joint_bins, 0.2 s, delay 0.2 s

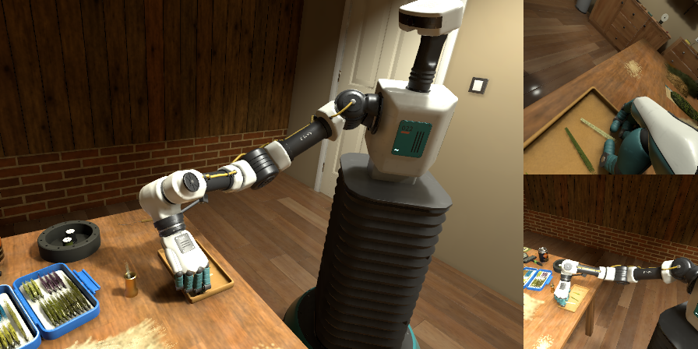R joints 42 47 62 74 -92 -72, 511 -505 -1, 0 0 -100, 57 82 0, 4, tips 18 33 106, 18 60 107, 6 44 74, -10 40 66, -21 39 60. Torso joints 226. Camera 1088 -303 540, -92 -11 -38, -16 98 9

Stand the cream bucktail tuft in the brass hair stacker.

128 128 127 128 128 127 0 128 128 128 128 127 128 128 128 128 128 128 128 128 128 128 128
